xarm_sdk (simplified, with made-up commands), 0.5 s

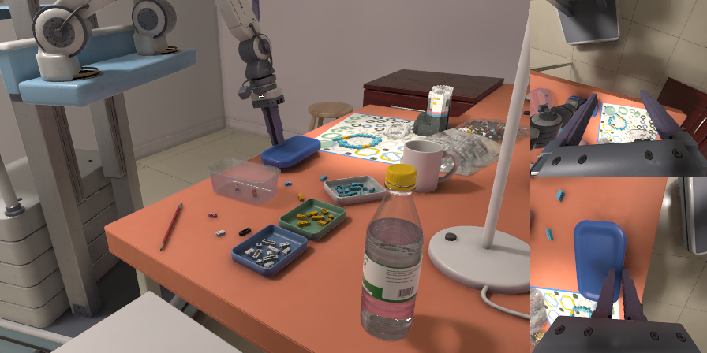R 700 41 795, 23 -3 -97, -89 39 -23, 12. L 564 240 1062, 0 0 -100, 0 100 0, 80. Camera 1021 -972 1173, -31 86 -41, 95 32 -4
right.set_servo_cartesian([700.1, 41.0, 795.4, -167.0, 3.4, -112.8])
right.set_gripper_position(125)
left.set_servo_cartesian([563.8, 240.1, 1061.7, -180.0, 0.0, 180.0])
left.set_gripper_position(850)

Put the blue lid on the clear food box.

right.set_servo_cartesian([704.4, -8.3, 859.1, -166.4, 0.5, -134.5])
right.set_gripper_position(100)
left.set_servo_cartesian([563.7, 240.0, 1061.7, -180.0, 0.0, 180.0])
